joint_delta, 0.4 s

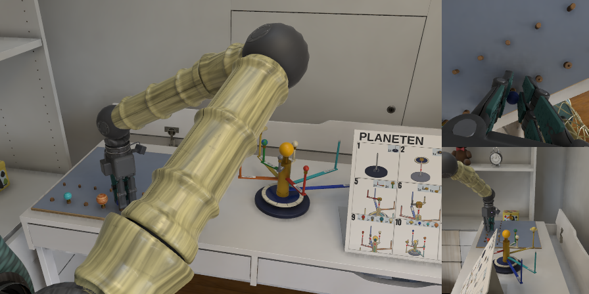R joints 122 28 51 112 -69 -61 119, 669 -57 44, 0 0 -100, -77 -64 0, 19. Torso joints 475. Camera -195 -419 669, 88 10 -46, 11 -99 0

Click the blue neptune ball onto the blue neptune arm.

R540531521494539448462481
